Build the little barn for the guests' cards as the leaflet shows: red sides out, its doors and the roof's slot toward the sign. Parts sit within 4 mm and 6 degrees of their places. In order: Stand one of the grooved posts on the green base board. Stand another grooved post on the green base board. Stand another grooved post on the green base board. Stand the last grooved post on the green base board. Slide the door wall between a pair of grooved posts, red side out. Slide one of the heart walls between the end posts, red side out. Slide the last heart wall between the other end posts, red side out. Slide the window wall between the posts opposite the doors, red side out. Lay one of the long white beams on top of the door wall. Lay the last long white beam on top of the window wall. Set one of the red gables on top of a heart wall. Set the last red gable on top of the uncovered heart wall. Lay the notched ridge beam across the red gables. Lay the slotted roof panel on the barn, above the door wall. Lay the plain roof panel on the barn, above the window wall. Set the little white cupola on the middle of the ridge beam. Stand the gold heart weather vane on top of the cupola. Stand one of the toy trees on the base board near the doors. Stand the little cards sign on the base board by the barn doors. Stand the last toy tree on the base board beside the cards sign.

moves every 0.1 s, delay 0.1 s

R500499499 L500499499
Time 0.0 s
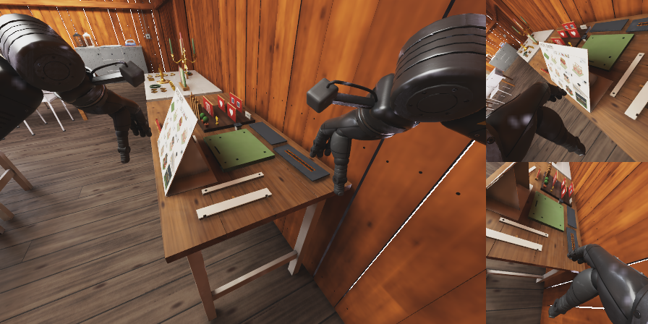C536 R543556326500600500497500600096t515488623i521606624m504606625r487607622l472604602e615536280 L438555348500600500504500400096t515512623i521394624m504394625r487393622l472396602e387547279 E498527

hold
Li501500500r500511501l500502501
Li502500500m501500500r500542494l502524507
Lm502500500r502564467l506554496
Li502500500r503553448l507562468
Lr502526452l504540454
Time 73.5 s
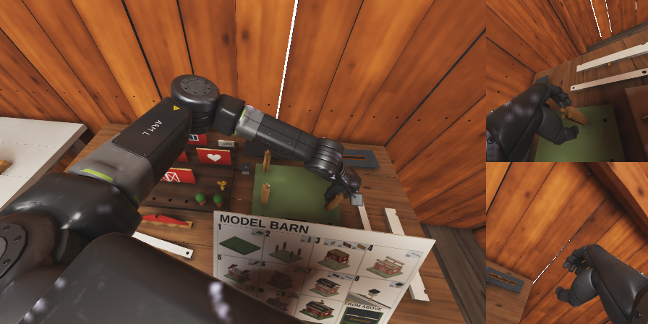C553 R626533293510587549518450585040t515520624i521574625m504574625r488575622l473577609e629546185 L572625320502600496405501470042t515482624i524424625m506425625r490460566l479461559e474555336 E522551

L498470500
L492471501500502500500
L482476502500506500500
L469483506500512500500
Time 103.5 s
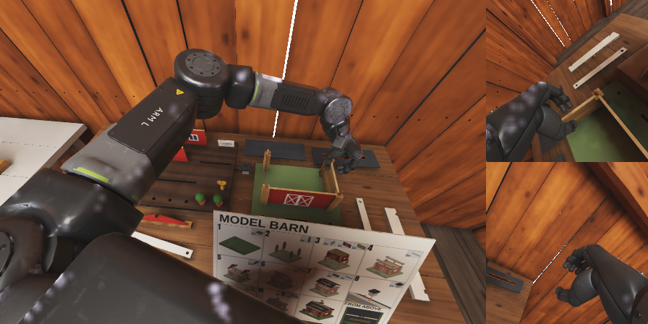C553 R625533293510586549518450584040t515520624i521574625m504574625r488575622l473577609e629546185 L571616338488599499402488516023t516472624i523433625m506433625r490460566l478461560e480546334 E522551

L445491513500483499500
L443493514500481499500i500501500
L441493514500481499500
L441493514500481499500
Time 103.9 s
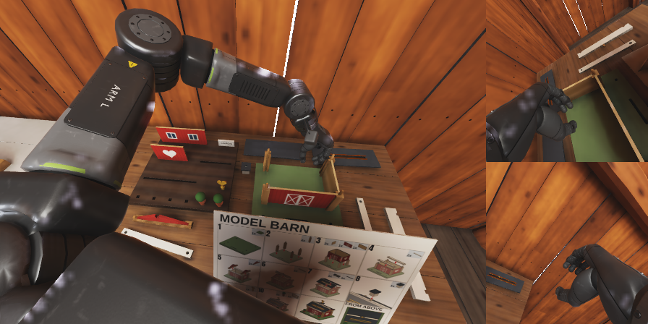C553 R625532293510586549518450585040t515520624i521574625m504574625r488575622l473577609e630546185 L547612344491600497401490489023t515472624i524434626m506434625r490460566l478461560e456531337 E522551

L442494513500482499500e447484495
L442494514500481499500e442500495
L442496514500481499500e439511493
L441498515501481499500e439515489
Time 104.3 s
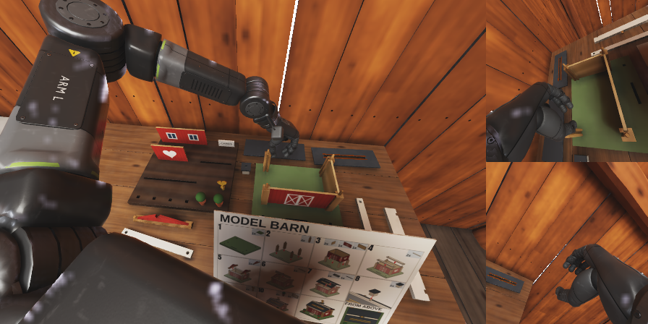C553 R626533293510586549518450584040t515520624i521574625m504574625r488575622l473577609e630546185 L527611349493600495406492467023t515472624i524434625m506434625r490460566l478461560e439528336 E522551

L441502514501481500500e445512485
L441503514501481500500e446515481
L442504514501482500500e448519478
L441505515501481499500e450518474
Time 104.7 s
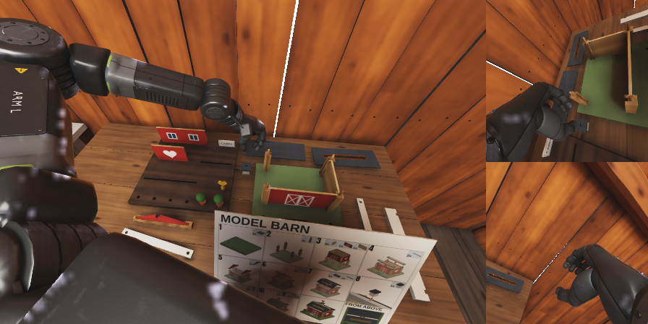C553 R626533293510586549518450585040t515520624i521574625m504574625r488575622l473577609e630546184 L504611355496600495418494444023t515472624i524434625m506434625r490460566l478461560e416533331 E522551

L441506515501481499500
L441506514501481500500
L442505514501482500500e460519467
L442505515501482500500
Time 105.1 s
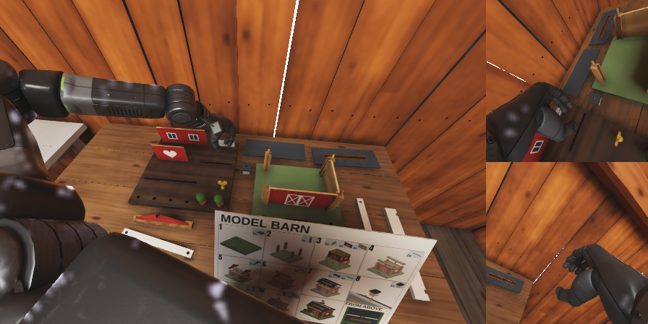C553 R626533293510586549518450584040t515520624i521574625m504574625r488575622l473577609e630546184 L478614361499600496437496422023t515472624i524434625m506434625r490460566l478461560e393542316 E522551

L443505515501481500500
L442505515501481500500
L443505514501481500500
L443506514501481501500
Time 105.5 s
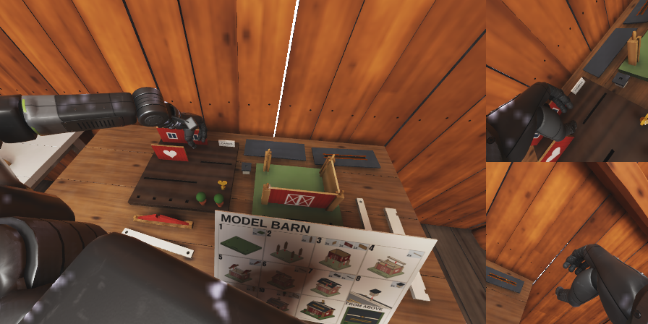C553 R626533293510586549518450584040t515520624i521574625m504574625r488575622l473577609e630546185 L458616367500600497457497410023t515472624i524434625m506434625r490460566l478461560e385547306 E522551

L443506515502482501500
L445507515502482501500
L454509512501485500500
L464511509501488500500
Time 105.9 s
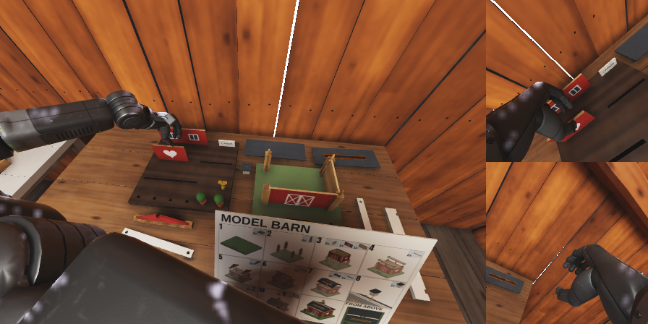C552 R626533293510586549518450584040t515520624i521574625m504574625r488575622l473577609e630546185 L436619372500600499481499402023t515472624i524434625m506434625r490460566l478461560e378551295 E522551

L479511506500493501500
L490510503500497501500
hold
hold
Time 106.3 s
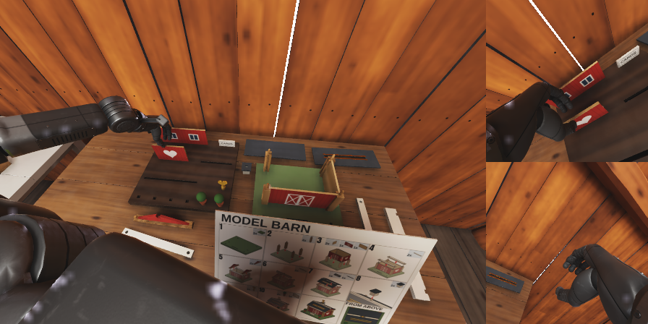C553 R626533293511586549518450584040t515520624i521574625m504574625r488575622l473577609e630546185 L428623374500600499489499401023t515472624i524434625m506434625r490460566l478461560e377552292 E522551

hold
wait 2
L502500501
hold
L502500501
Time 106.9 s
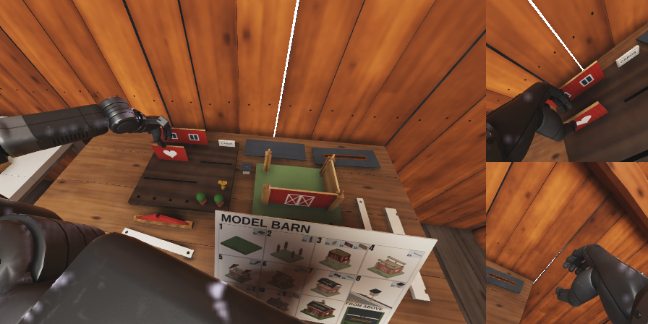C552 R626533293511586549518450584040t515520624i521574625m504574625r488575622l473577609e630546185 L428623374500600500489500401023t515472624i524434625m506434625r490460566l478461560e377552292 E522551

L501500501
hold
hold
L500503500500499500500
L500506500
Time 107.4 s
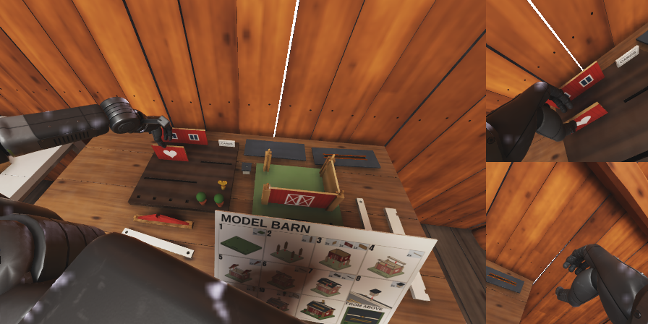C553 R626533293510586549518450584040t515520624i521574625m504574625r488575622l473577609e630546185 L428623374500600500489500401023t515472624i524434625m506434625r490460566l478461560e377552293 E522551

L500513500
L501517500
L501517500500500499500
L500513501
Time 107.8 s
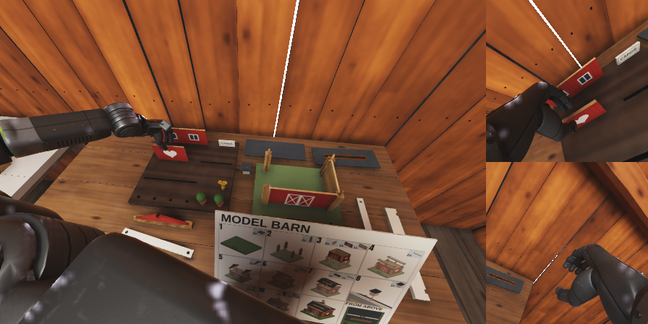C552 R626533293510586549518450584040t515520624i521574625m504574625r488575622l473577609e630546185 L429629374500600500490499401023t515472624i524434625m506434625r490460566l478461560e378552295 E522551

L500507501
hold
hold
hold
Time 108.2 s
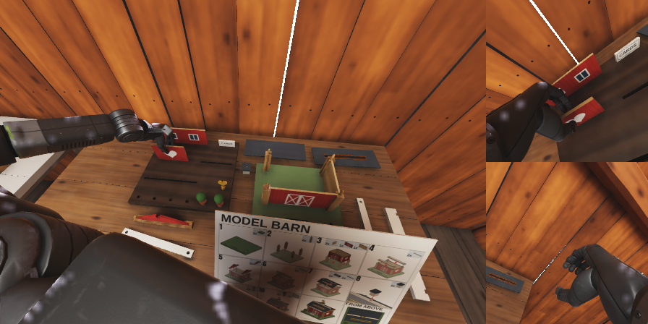C553 R626533293511586549518450584040t515520624i521574625m504574625r488575622l473577609e630546185 L429631374501600500490500401023t515472624i524434625m506434625r490460566l478461560e378552295 E522551

Lt500492500i498504500m498505499
Lt500490500i498508498m498508497
Lt501489499i498508498m499508497
Lt502487497i499508497m500508496
Lt502488497i499508497m500508496
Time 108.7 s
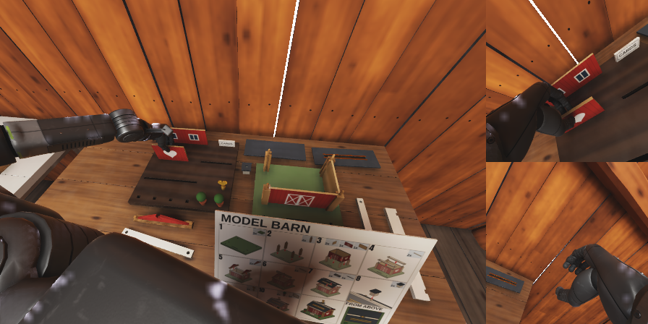C553 R626533293511586549518450584040t515520624i521574625m504574625r488575622l473577609e630546185 L429631374500600500490500401006t516462624i522441624m504441623r490460566l478461560e378552295 E522551

Lt502487496i499508497m500508496
Lt502486496i500508497
Lt502483494m501507496
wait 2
L500495501m500508496
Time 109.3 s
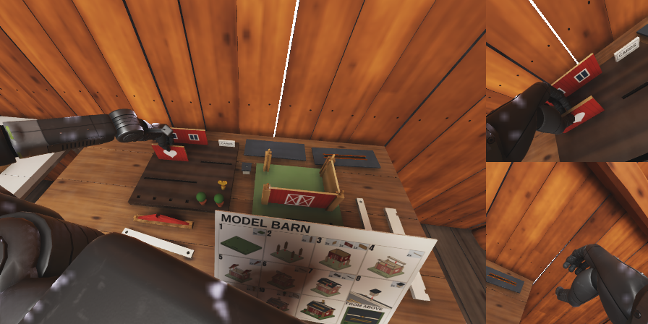C552 R626533293511586549518450584040t515520624i521574625m504574625r488575622l473577609e630546185 L428631374501600500490500401001t517459624i522443623m505443622r490460566l478461560e378552295 E522551

L500490500
L501481500
L503475500501501500500
L511472498500505500500
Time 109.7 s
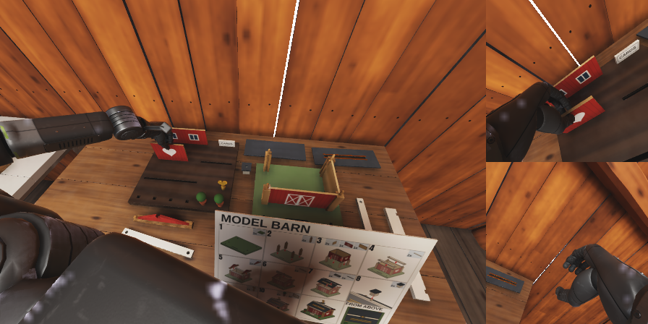C553 R626533293511586549518450584040t515520624i521574625m504574625r488575622l473577609e630546185 L428628374501600500490500401001t517459624i522443623m504443622r490460566l478461560e377552293 E522551

L521473494499511501500
L535475489499518501500
L547478485499524500500
L554480483498527500500
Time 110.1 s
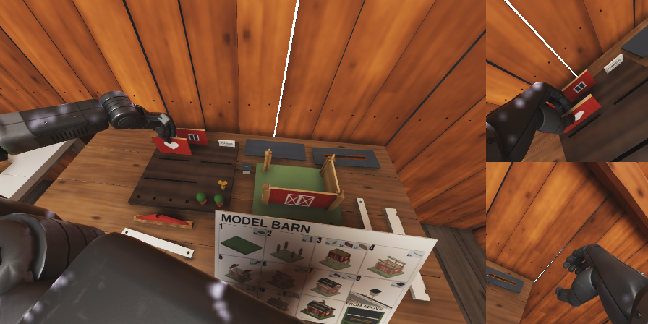C552 R626533293511586549518450584040t515520624i521574625m504574625r488575622l473577609e630546185 L439616371500600499472499404001t517459624i522443623m504445621r490460566l478461560e378551294 E522551

L557481482498529500500
L558481482498529500500e514490526
Re499498498 L557482482498529500500e518486529
L557481482498528500500
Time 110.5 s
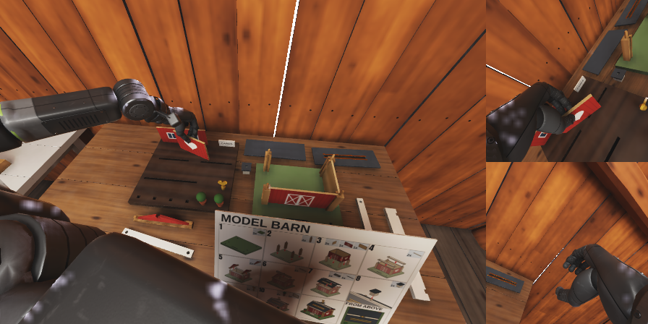C552 R626533293511586549518450584040t515520624i521574625m504574625r488575622l473577609e630546184 L461609363499600497437497422001t517459624i522443623m504445621r490460566l478461560e383548304 E522551

L556482482498528501500
L557481482498529501500
L556481482498529501500e534484534
L556481482499528501500e539481533
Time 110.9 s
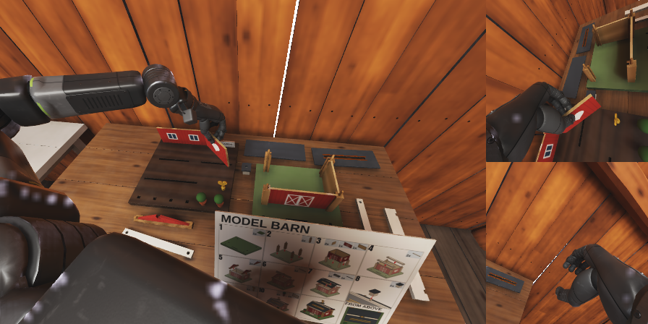C552 R626533293511586549518450585040t515520624i521574625m504574625r488575622l473577609e630546184 L483602356496600496412494453001t517459624i522443623m504445621r490460566l478461560e395542317 E522551

L557481482499528501500
L557482481499529501500
L556484481499529501500
L550491483499526501500
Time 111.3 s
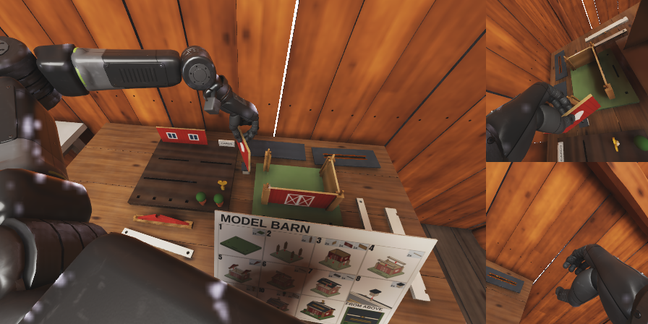C553 R626533293510586549518450584040t515520624i521574625m504574625r488575622l473577609e630546185 L506594348492600497401492491001t517459624i522443623m504445621r490460566l478461560e414536330 E522551

L542497486499521500500e543497518
L526502491499514500500e529500511
L514504495500508500500
L504504498
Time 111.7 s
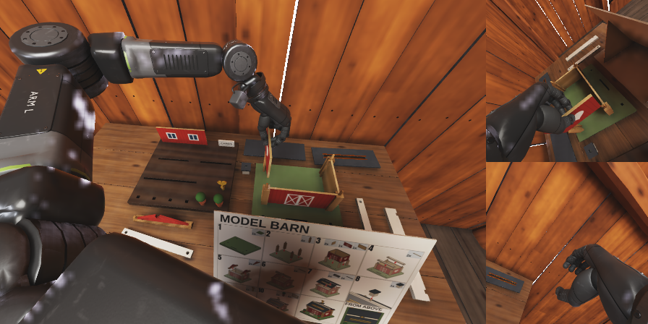C553 R626533293510587549519450585040t515520624i521574625m504574625r488575622l473577609e629546184 L521594343490599498402490517001t517459624i522443623m504445621r490460566l478461560e427536335 E522551

hold
hold
hold
hold
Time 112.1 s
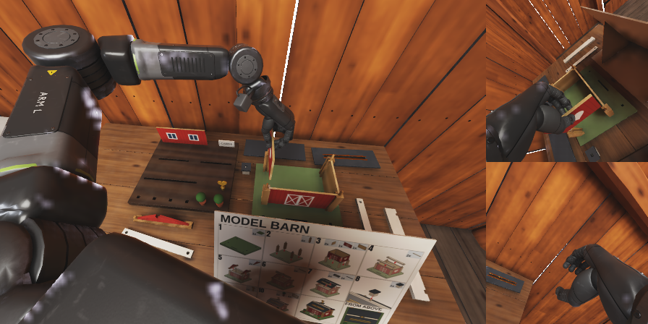C553 R626533293510586549518450585040t515520624i521574625m504574625r488575622l473577609e630546184 L522595343490600498402491518001t517459624i522443623m504445621r490460566l478461560e428537336 E522551

hold
L498499500
L497499500
L496499500
hold
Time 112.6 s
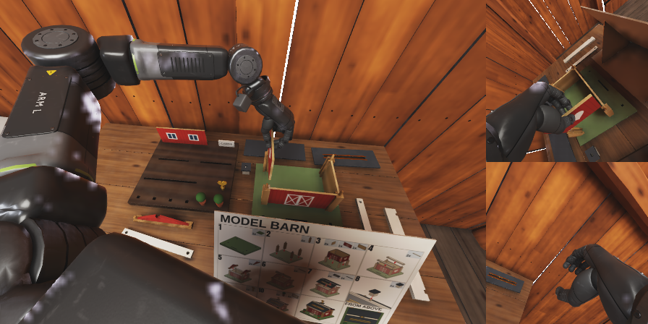C553 R626533293510587549518450585040t515520624i521574625m504574625r488575622l473577609e630546184 L521595343490600498402491518001t517459624i522443623m504445621r490460566l478461560e427537335 E522551

hold
hold
L500502501499503501500
L500505501498505502500
L500509501
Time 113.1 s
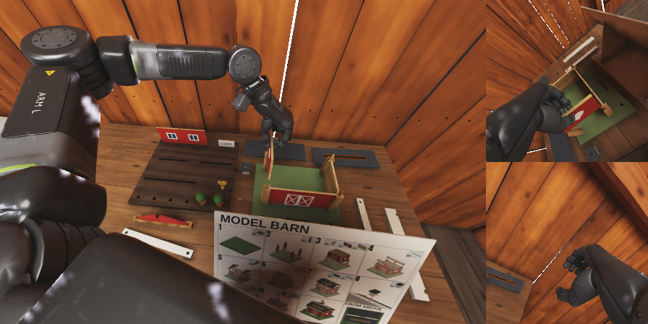C553 R626533293510586549518450584040t515520624i521574625m504574625r488575622l473577609e630546184 L521595343490599498402490519001t517459624i522443623m504445621r490460566l478461560e427537336 E522551

L499511501
L499513501
L499512500
L499508499
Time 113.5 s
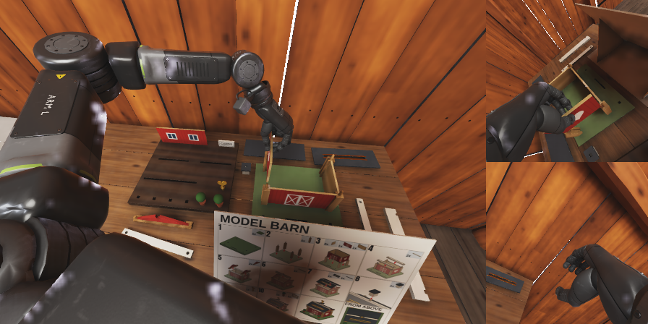C553 R626533293510586549518450585040t515520624i521574625m504574625r488575622l473577609e630546184 L521600343488599497403489523001t517459624i522443623m504445621r490460566l478461560e429540337 E522551

hold
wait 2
L498500500
L498501501
L498503501
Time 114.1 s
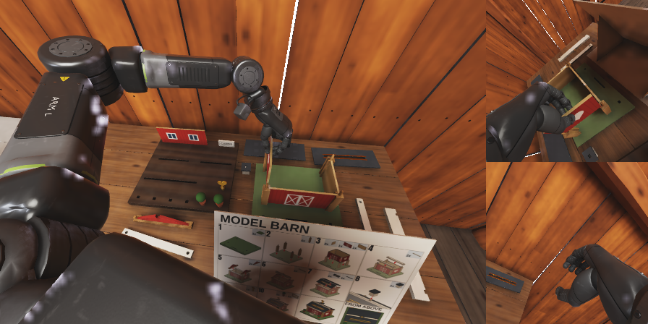C553 R626533293510586549518450584040t515520624i521574625m504574625r488575622l473577609e630546184 L521601343488599497403489522001t517459624i522443623m504445621r490460566l478461560e429541337 E522551

L499504500
L499505500
L499506499
L499504500
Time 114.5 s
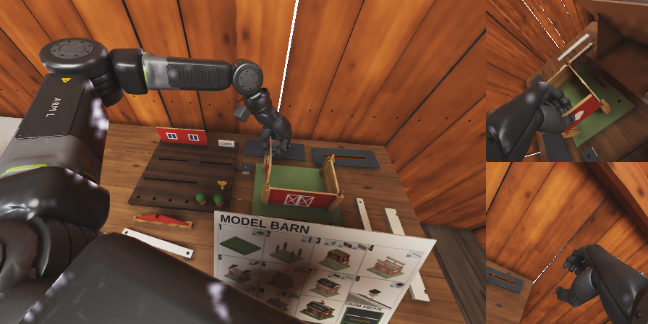C553 R626533293510586549518450585040t515520624i521574625m504574625r488575622l473577609e630546184 L521604343488599497403489522001t517459624i522443623m504445621r490460566l478461560e429542337 E522551

L499502500
hold
hold
hold
L499504500
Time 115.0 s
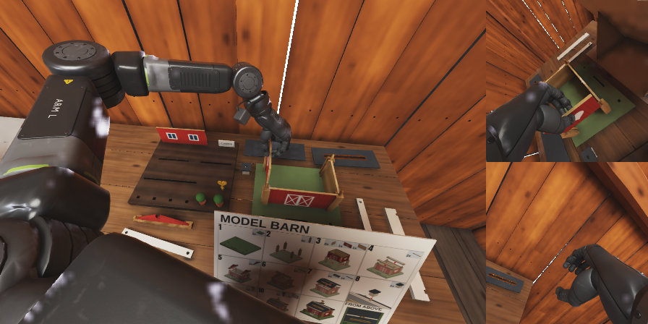C553 R626533293510586549518450585040t515520624i521574625m504574625r488575622l473577609e630546184 L521605343488599497403489522001t517459624i522443623m504445621r490460566l478461560e429542337 E522551

L499510500e501502501
L499518500e502505501
L499523500e502508501
L499528499
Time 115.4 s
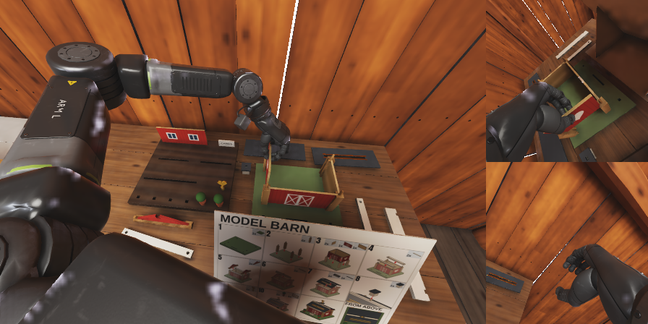C553 R626533293510586549518450584040t515520624i521574625m504574625r488575622l473577609e630546184 L521611343488599497403489522001t517459624i522443623m504445621r490460566l478461560e430545337 E522551

L499528499
L499529499
L499526500
L499522500
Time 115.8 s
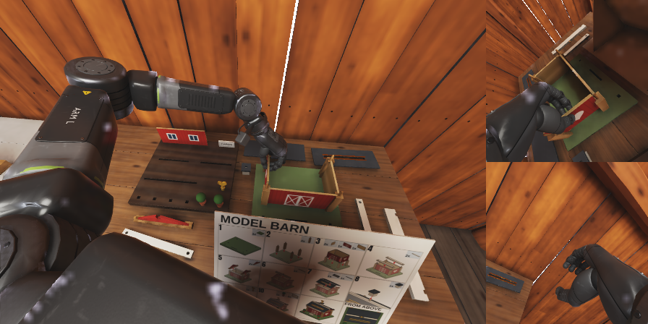C552 R626534293510587549519450585040t515520624i521574625m504574625r488575622l473577609e630546184 L521622343488599497403489522001t517460624i522443623m504445621r490460566l478461560e431549338 E522551

L499517500
L499511500
L499506500e502500501
hold
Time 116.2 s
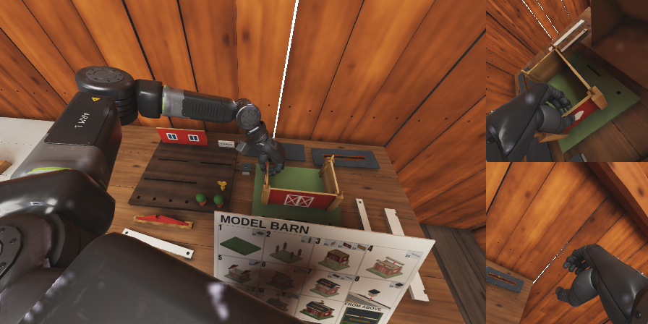C552 R626533293510586549518450584040t515520624i521574625m504574625r488575622l473577609e630546184 L521628343488599497403489523000t517460624i522443623m504445621r490460566l478461560e432553338 E522551

hold
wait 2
Lt501488496i499506498m500505498
Lt500496498i500502499m500502499
Lt500501500i500499500m500499500
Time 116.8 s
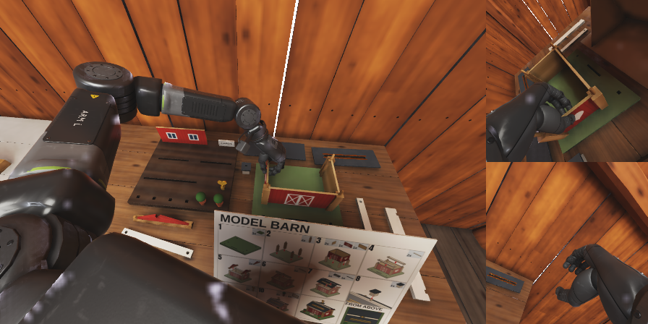C553 R626533293510586549518450584040t515520624i521574625m504574625r488575622l473577609e630546185 L521628343488599497403489523001t517460624i522443623m504445621r490460566l478461560e432552338 E522551

L498500500t500501500
L498496500t500501500i500498500m500498500
L499491500t500502500i500497500m500497500
L499482500t500507500i500493501m500493501
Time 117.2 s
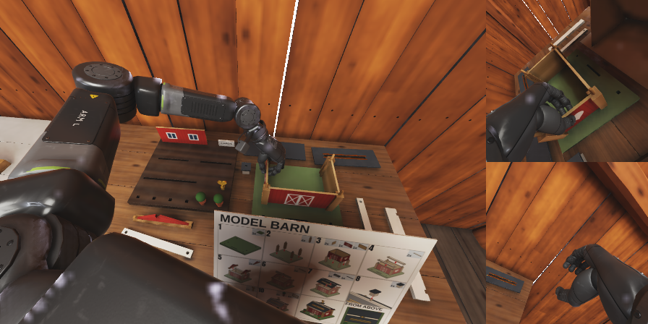C553 R626533293510587549518450585040t515520624i521574625m504574625r488575622l473577609e630546185 L521626343488599497403489522005t517462624i522441623m504443621r490460566l478461560e432551338 E522551

L498476501t499510500i501492502m501491503
L493473504500497499500t498509500
L486474508500493499500m502496503
L474479516500486499500i501501500e473486491
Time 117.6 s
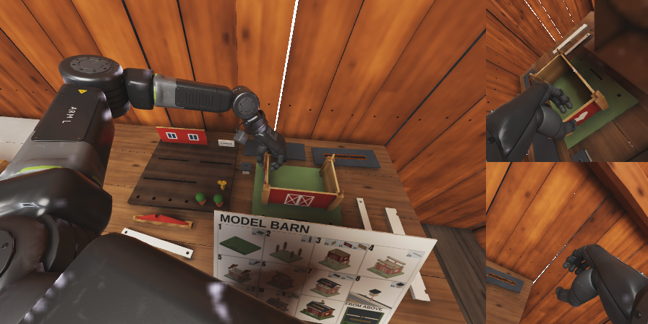C553 R626533293510586549518450584040t515520624i521574625m504574625r488575622l473577609e630546185 L520618344489599497403490520022t516471624i523433625m505434624r490460566l478461560e429549337 E522551

Re498498498 L463484523500480499500m501500501e464487486
L455490528501476499500i500501500e458492482
L451495530501474498500e458496479
L450501532501472498500
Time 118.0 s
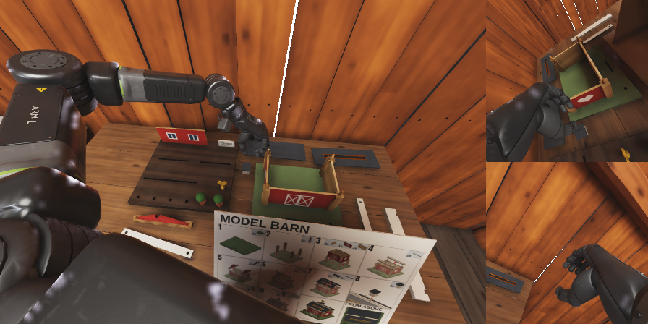C553 R626533293510586549518450585040t515520624i521574625m504574625r488575622l473577609e630546184 L503613355492600495401492488023t515473624i524434625m506434625r490460566l478461560e412544330 E522551

L450503532501472498500
L450505531501472499500
L450505532502472500500
L450505532502472500500
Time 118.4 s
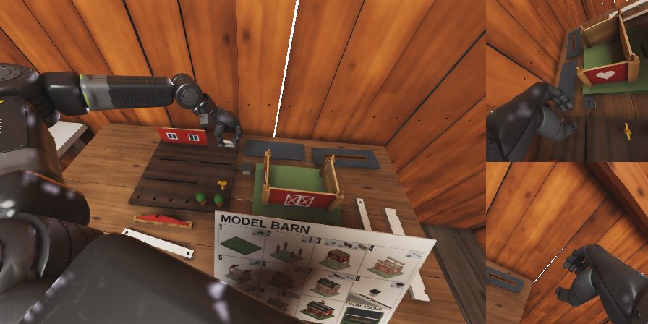C552 R626533293510587549518450585040t515520624i521574625m504574625r488575622l473577609e630546184 L486614366496600494411494455023t515473624i523434625m506434625r490460566l478461560e401545323 E522551

L450505532502472499500e479502482
L450505531502472499500e482502484
L450505532502472500500e485502486
L451505532502472500500e490503489
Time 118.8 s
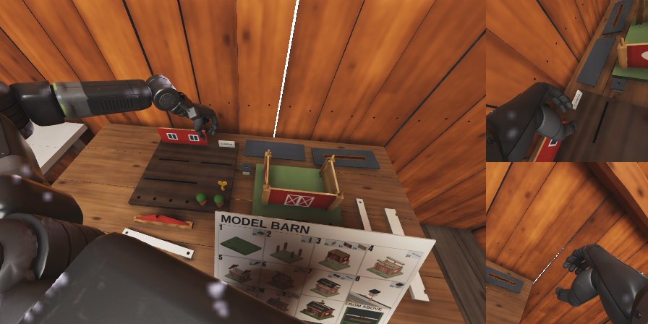C552 R626533293510586549518450585040t515520624i521574625m504574625r488575622l473577609e630546184 L466617378500600496435496424023t515473624i523434625m506434625r490460566l478461560e393547315 E522551

L451505532502472500500
L451505532502472501500
L453507530502473501500
L461509525502477501500
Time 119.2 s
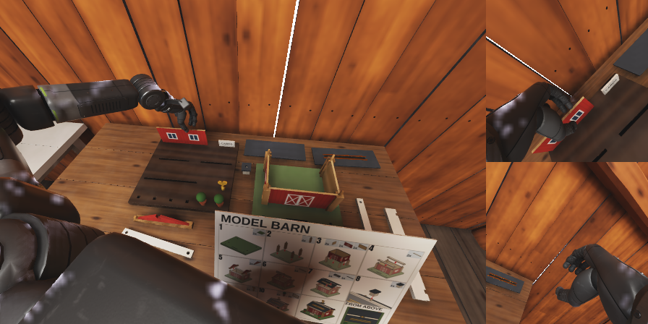C553 R626533293510586549518450584040t515520624i521574625m504574625r488575622l473577609e630546184 L446619391501600498468498405023t515473624i523434625m506434625r490460566l478461560e389548312 E522551

L470511519501483501500
L482511512501490501500
L492509506501495500500
L499505502
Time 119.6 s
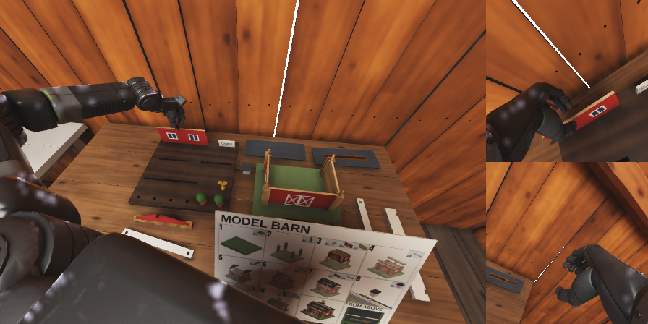C553 R626533293510586549518450585040t515520624i521574625m504574625r488575622l473577609e630546184 L436623398500600500489500401023t515473624i523434625m506434625r490460566l478461560e390549312 E522551

L500502500
hold
hold
hold
hold
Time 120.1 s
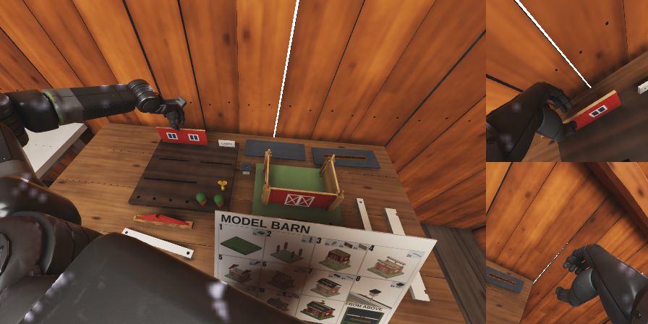C553 R626533293510586549518450585040t515520624i521574625m504574625r488575622l473577609e630546184 L435624398501600500489500401023t515473624i523434625m506434625r490460566l478461560e390550313 E522551

L501499500
L502499500
hold
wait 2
L500502500500500501500
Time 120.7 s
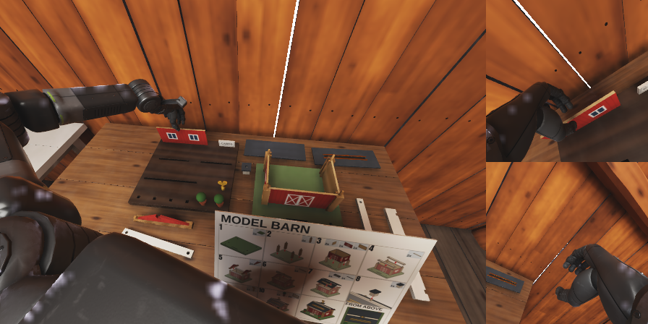C553 R626533293510586549518450585040t515520624i521574625m504574625r488575622l473577609e630546184 L436624398501600500489500401023t515473624i523434625m506434625r490460566l478461560e390550313 E522551

L500506500
L500512500
L500516500e505500506
L500515500e504500504
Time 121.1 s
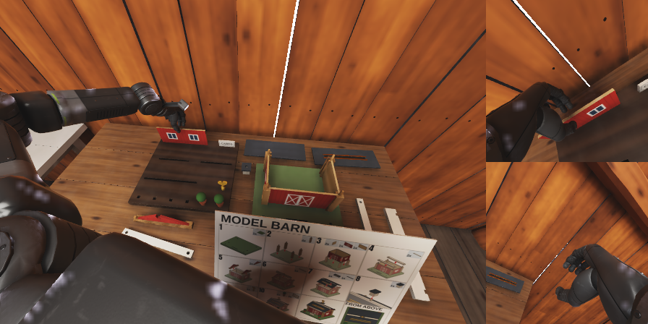C553 R626533293510586549518450584040t515520624i521574625m504574625r488575622l473577609e630546184 L436629398500600500489500401023t515473624i523434625m506434625r490460566l478461560e391550314 E522551

L500510501
L500506500
hold
hold
